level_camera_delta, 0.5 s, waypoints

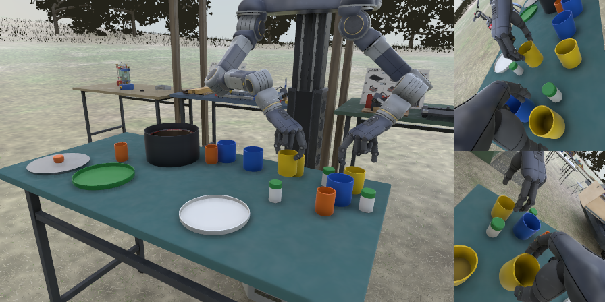R 190 313 905, 0 100 0, 71 0 -70, 53, tips 15 12 125, 24 81 125, 6 80 125, -10 40 63, -21 39 57. L 394 322 871, 0 100 0, 99 0 13, 88, tips 15 5 124, 24 -98 125, 6 -98 125, -10 -41 66, -21 -39 60. Base. Camera 426, 0 32 95, 100 0 0

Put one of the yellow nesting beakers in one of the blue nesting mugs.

R453449576500500500485t501518497i499490499m500489498r500501495l500501497 L500500500500500500499t500500500m500500500r500500500l500500500 B500500500
